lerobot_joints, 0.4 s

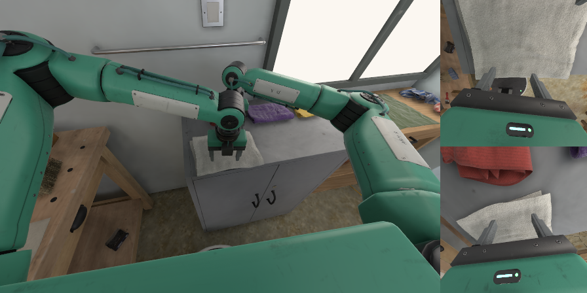R joints 86 32 -80 95 -87 99 70, 587 -121 962, -10 3 -99, -10 -99 -2, 78. L joints 109 8 -103 110 98 -76 94, 444 -73 959, 10 1 -99, -10 -99 -2, 77. Torso joints 579. Base. Head -8 48. Camera 134 -12 1368, 66 -9 -75, -14 -99 0
{"right_j1.pos": 86.3, "right_j2.pos": 31.8, "right_j3.pos": -80.1, "right_j4.pos": 95.5, "right_j5.pos": -86.6, "right_j6.pos": 99.2, "right_j7.pos": 69.9, "right_grip.pos": 70, "left_j1.pos": 108.6, "left_j2.pos": 7.5, "left_j3.pos": -102.8, "left_j4.pos": 109.9, "left_j5.pos": 98.3, "left_j6.pos": -76.1, "left_j7.pos": 93.8, "left_grip.pos": 70, "t1.pos": 578.7, "forward.pos": 0.0, "left.pos": 0.0, "turn_left.pos": 0.0, "pan.pos": -8.0, "tilt.pos": 48.0}

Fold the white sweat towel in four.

{"right_j1.pos": 85.2, "right_j2.pos": 25.4, "right_j3.pos": -81.7, "right_j4.pos": 91.7, "right_j5.pos": -87.8, "right_j6.pos": 99.6, "right_j7.pos": 61.7, "right_grip.pos": 73, "left_j1.pos": 107.4, "left_j2.pos": 4.3, "left_j3.pos": -104.3, "left_j4.pos": 107.1, "left_j5.pos": 96.4, "left_j6.pos": -74.5, "left_j7.pos": 105.0, "left_grip.pos": 73, "t1.pos": 579.2, "forward.pos": 0.0, "left.pos": 0.1, "turn_left.pos": 0.0, "pan.pos": -7.9, "tilt.pos": 47.9}
